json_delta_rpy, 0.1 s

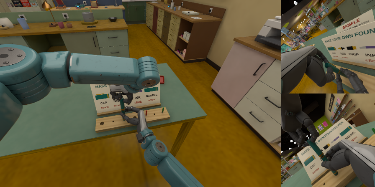R 491 36 81, 52 85 -10, 86 -51 10, 10, tips 17 36 125, 22 62 127, 5 60 129. L 494 40 152, 2 7 -100, -51 -86 -7, 5, tips 18 -32 106, 18 -60 108, 7 -45 63. Base. Head -6 43. Camera 146 -9 521, 73 -7 -68, -10 -99 0

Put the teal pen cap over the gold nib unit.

{"right": {"grip": 0.00}, "left": {"position": {"x": 0.4, "y": 0.3, "z": 0.4}, "rotation": {"roll": 0.2, "pitch": 0.8, "yaw": -10.7}, "grip": 0.00}}
